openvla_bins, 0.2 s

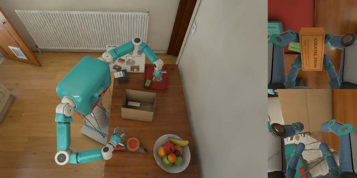R -99 336 1241, 41 -51 75, -74 29 60, 44, tips 0 -29 124, 29 0 123, 0 28 123, -29 0 124. L 230 -98 1515, 9 56 82, 62 61 -49, 45, tips 0 29 122, 30 0 122, 0 -30 122, -30 0 122. Base. Camera 2129, 1 -56 -83

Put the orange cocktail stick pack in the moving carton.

128 128 128 128 128 128 88 128 128 128 128 128 128 128 128 128 128 128 128 102 141 93 128 129 132 62 128 128 128 128 128 128 128 128 128 128 128 128 128 128 128
